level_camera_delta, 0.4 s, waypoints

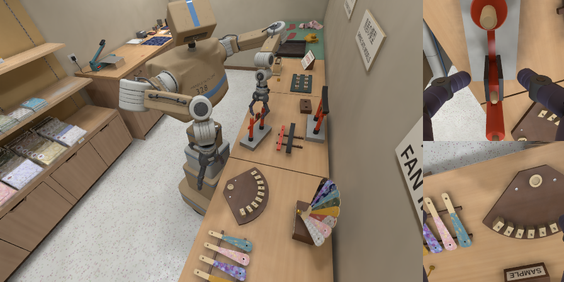R -63 635 466, 0 100 0, 61 0 79, 126, tips 0 -74 146, 0 74 147. L 200 705 913, -8 99 -11, 77 -1 -64, 45, tips 0 32 146, 0 -30 146. Base. Camera 885, -7 70 72, 100 10 0

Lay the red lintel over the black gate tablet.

R500500500500500500500 L501491501500500500503t500502500i500498500 B500500500
